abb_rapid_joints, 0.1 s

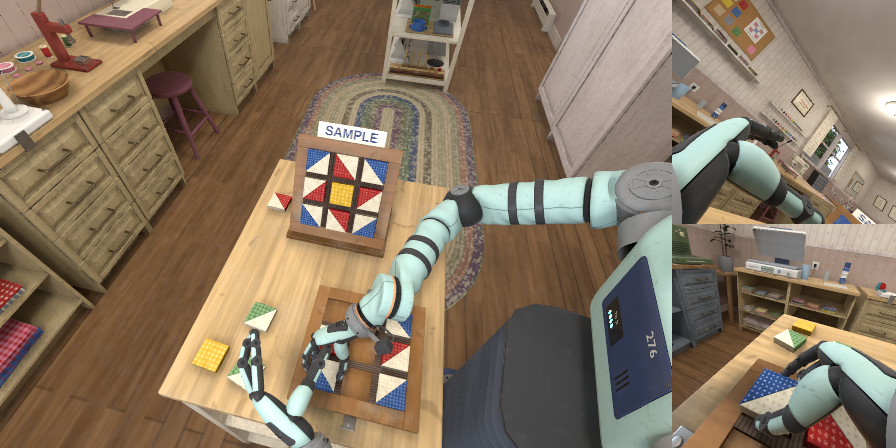R joints 68 20 -66 90 46 -59 107, 508 146 34, -10 58 -81, 99 17 0, 34, tips 13 7 105, 13 68 105, 6 38 53. L joints 25 60 -21 113 44 12 94, 537 190 254, 22 -97 14, -92 -25 -29, 81, tips 13 10 103, 18 -89 104, 3 -89 105. Torso joints 205. Base. Camera 430 315 705, 22 -59 -77, -92 -38 3
T_ROB_R: MoveAbsJ [67.6,20.2,-65.9,89.9,45.6,-59.1,106.8], vmax, fine, tool0;
T_ROB_R: g_MoveTo 33.8;
T_ROB_R: Set_thumb [12.7,6.7,104.8];
T_ROB_R: Set_index [12.6,67.9,105.1];
T_ROB_R: Set_middle [5.6,38.1,52.8];
T_ROB_L: MoveAbsJ [25.3,60.4,-20.8,112.8,44.3,11.7,93.5], vmax, fine, tool0;
T_ROB_L: g_MoveTo 80.6;
T_ROB_L: Set_thumb [12.7,10.3,103.3];
T_ROB_L: Set_index [17.8,-89.0,104.3];
T_ROB_L: Set_middle [3.4,-89.5,105.3];
Set_torso [205.0];
Set_base [0.0,0.0,0.0];

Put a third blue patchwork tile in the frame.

T_ROB_R: MoveAbsJ [67.2,20.0,-66.1,89.3,45.0,-58.4,106.4], vmax, fine, tool0;
T_ROB_R: g_MoveTo 18.7;
T_ROB_R: Set_thumb [13.5,22.2,103.7];
T_ROB_R: Set_index [13.8,54.7,103.5];
T_ROB_R: Set_middle [5.6,38.1,52.7];
